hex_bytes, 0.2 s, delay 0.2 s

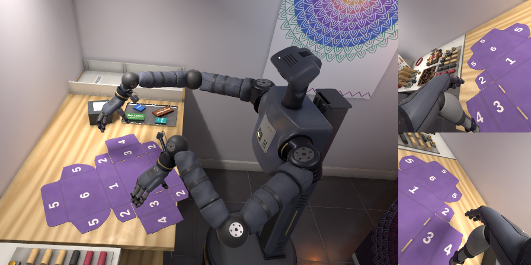R -302 846 1064, 8 100 5, -87 9 -48, 96, tips 15 -12 123, 21 106 124, 4 106 125, -13 107 122, -28 104 102. L -96 846 693, 8 100 4, 87 -9 48, 96, tips 15 12 123, 21 -106 124, 4 -106 125, -13 -107 122, -28 -104 102. Base. Camera 1834, 6 62 78, 100 -9 0

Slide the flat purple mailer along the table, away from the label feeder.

80B8028658008008000008008008008008008008008008008008008008008008008047F5860800800800000800800800800800800800800800800800800800800800800800800
